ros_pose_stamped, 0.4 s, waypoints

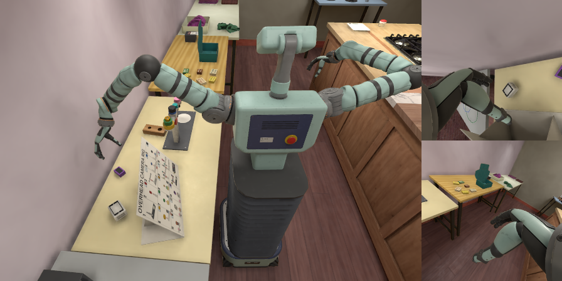R 412 -293 1167, -5 40 -91, 99 13 0, 71, tips 13 -3 105, 17 81 105, 3 81 105. L -25 707 1033, -17 -34 -93, 71 -69 12, 78, tips 13 6 105, 18 -85 106, 3 -84 106. Base. Camera -711 260 1762, 71 0 -70, -1 -100 -1
right_pose: {position: {x: 0.4124, y: -0.2929, z: 1.1674}, orientation: {x: -0.646, y: -0.735, z: -0.138, w: 0.154}}
right_gripper: {position: 0.0714}
right_thumb: {thumb_x: 0.0127, thumb_y: -0.0029, thumb_z: 0.1045}
right_index: {index_x: 0.0173, index_y: 0.0813, index_z: 0.1052}
right_middle: {middle_x: 0.0032, middle_y: 0.0809, middle_z: 0.1054}
left_pose: {position: {x: -0.0252, y: 0.7071, z: 1.0334}, orientation: {x: 0.908, y: 0.373, z: -0.144, w: 0.128}}
left_gripper: {position: 0.0779}
left_thumb: {thumb_x: 0.0128, thumb_y: 0.0060, thumb_z: 0.1046}
left_index: {index_x: 0.0176, index_y: -0.0848, index_z: 0.1055}
left_middle: {middle_x: 0.0034, middle_y: -0.0841, middle_z: 0.1057}
base: {forward: 0.0000, left: 0.0000, turn_left: 0.000}

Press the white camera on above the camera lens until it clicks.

right_pose: {position: {x: 0.4115, y: -0.2935, z: 1.1674}, orientation: {x: -0.646, y: -0.735, z: -0.138, w: 0.154}}
right_gripper: {position: 0.0717}
right_thumb: {thumb_x: 0.0128, thumb_y: -0.0031, thumb_z: 0.1045}
right_index: {index_x: 0.0172, index_y: 0.0815, index_z: 0.1052}
right_middle: {middle_x: 0.0033, middle_y: 0.0816, middle_z: 0.1054}
left_pose: {position: {x: -0.1811, y: 0.7091, z: 1.0635}, orientation: {x: 0.909, y: 0.341, z: -0.225, w: 0.083}}
left_gripper: {position: 0.0774}
left_thumb: {thumb_x: 0.0129, thumb_y: 0.0056, thumb_z: 0.1047}
left_index: {index_x: 0.0175, index_y: -0.0840, index_z: 0.1055}
left_middle: {middle_x: 0.0034, middle_y: -0.0843, middle_z: 0.1057}
